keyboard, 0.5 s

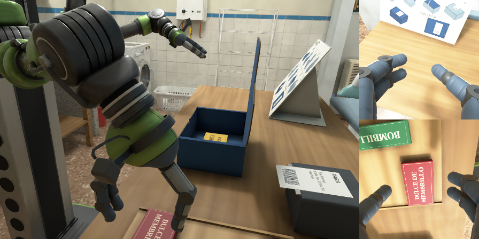R -42 257 289, 0 100 1, -96 0 28, 78, tips 0 -48 145, 12 47 147, -12 47 146. L 94 141 1083, 84 53 -3, -4 1 -100, 34, tips 0 26 146, 12 -25 147, -12 -25 146. Base. Camera 1206, 1 37 93, 100 -3 0

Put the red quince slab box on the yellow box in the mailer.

R> d10 f33 w26
